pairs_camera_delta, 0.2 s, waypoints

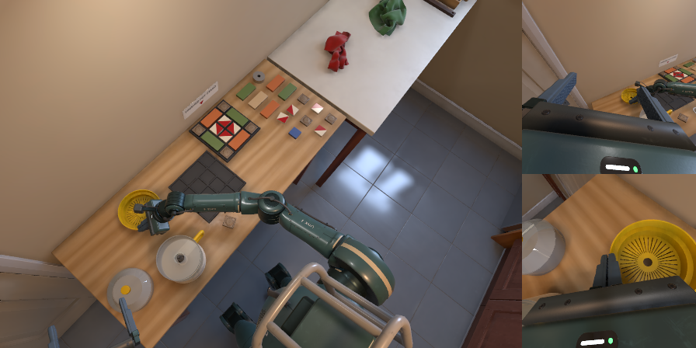R -417 189 1053, -72 46 52, -34 -89 32, 1. L -333 281 585, -52 -70 49, 80 -19 57, 110. Base. Camera 1144, 9 -36 -93

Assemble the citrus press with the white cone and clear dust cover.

R: position x=+5 y=-15 z=-37 grip=-1 | L: position x=+0 y=+0 z=+0 | base forward=+0 left=+0 turn_left=+0.0
